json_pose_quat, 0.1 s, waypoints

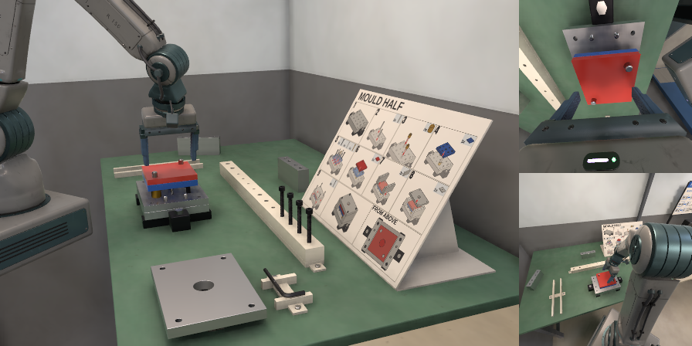R 295 -264 980, 22 26 -94, -76 65 0, 96. Base. Camera -532 -1006 1263, 82 50 -29, 51 -86 -3
{"arm": {"position": [0.295, -0.264, 0.980], "rotation": [0.155, -0.413, 0.895, 0.072], "gripper": 0.096}, "base": [0.000, 0.000, 0.000]}

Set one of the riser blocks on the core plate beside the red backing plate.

{"arm": {"position": [0.328, -0.280, 0.990], "rotation": [0.159, -0.409, 0.896, 0.070], "gripper": 0.084}, "base": [0.000, 0.000, 0.001]}
